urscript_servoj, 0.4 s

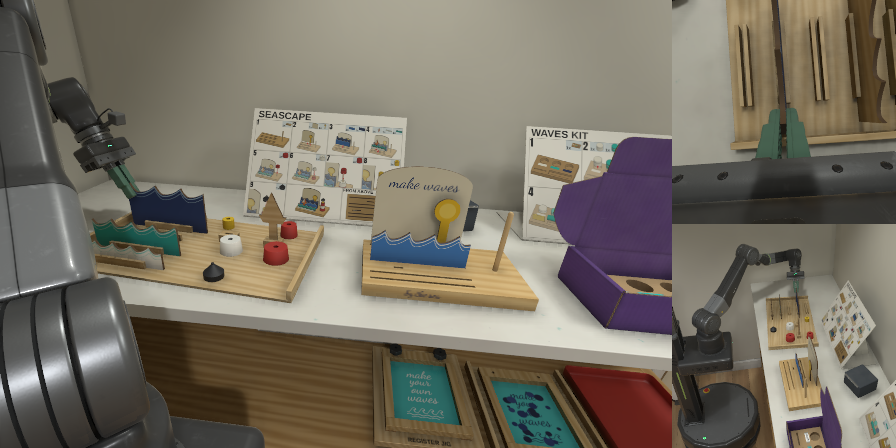R joints -42 61 44 -19 95 -42, 609 317 90, -4 -47 -88, -100 7 0, 5. Torso joints 442. Base. Camera -99 -218 377, 91 7 -41, 10 -99 5
servoj([-0.7365, 1.0733, 0.7654, -0.3333, 1.6668, -0.7311])
rq_move(244)
set_torso([0.442])
set_base([0.000, 0.000, 0.0000])

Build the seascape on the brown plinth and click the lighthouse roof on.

servoj([-0.7364, 1.0391, 0.7412, -0.3357, 1.7217, -0.7502])
rq_move(255)
set_base([0.000, 0.000, -0.0001])
